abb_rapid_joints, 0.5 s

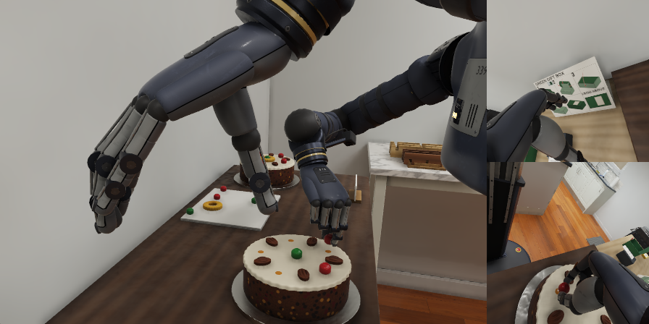R joints 52 36 -71 119 87 -73 -46, 321 -28 112, 0 0 -100, -50 87 0, 6, tips 15 32 125, 15 62 126, 7 44 67, -10 41 60, -21 41 54. L joints 66 86 -47 123 70 -85 53, 457 405 330, 0 0 -100, -95 -31 0, 96, tips 15 12 123, 21 -106 124, 4 -106 125, -13 -107 122, -28 -104 102. Torso joints 792. Base. Camera 371 680 440, 16 -95 -26, -98 -17 1
T_ROB_R: MoveAbsJ [51.7,36.0,-71.0,119.3,86.7,-73.3,-46.1], vmax, fine, tool0;
T_ROB_R: g_MoveTo 5.9;
T_ROB_R: Set_thumb [14.9,32.1,124.7];
T_ROB_R: Set_index [15.2,61.8,125.9];
T_ROB_R: Set_middle [6.5,44.2,66.7];
T_ROB_R: Set_ring [-9.6,41.2,59.5];
T_ROB_R: Set_little [-21.1,40.5,54.1];
T_ROB_L: MoveAbsJ [66.2,86.4,-46.6,123.5,69.7,-84.9,52.8], vmax, fine, tool0;
T_ROB_L: g_MoveTo 96.0;
T_ROB_L: Set_thumb [15.1,12.0,123.1];
T_ROB_L: Set_index [21.1,-105.7,124.2];
T_ROB_L: Set_middle [4.0,-106.2,125.3];
T_ROB_L: Set_ring [-12.5,-106.9,121.5];
T_ROB_L: Set_little [-28.1,-104.4,102.2];
Set_torso [792.0];
Set_base [0.0,0.0,0.0];

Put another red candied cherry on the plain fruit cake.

T_ROB_R: MoveAbsJ [50.0,35.9,-72.0,117.8,85.1,-72.0,-48.0], vmax, fine, tool0;
T_ROB_R: g_MoveTo 0.0;
T_ROB_R: Set_thumb [15.1,40.3,122.7];
T_ROB_R: Set_index [16.3,53.9,123.8];
T_ROB_R: Set_middle [6.4,44.1,66.5];
T_ROB_R: Set_ring [-9.7,41.4,59.4];
T_ROB_R: Set_little [-20.8,40.5,54.0];
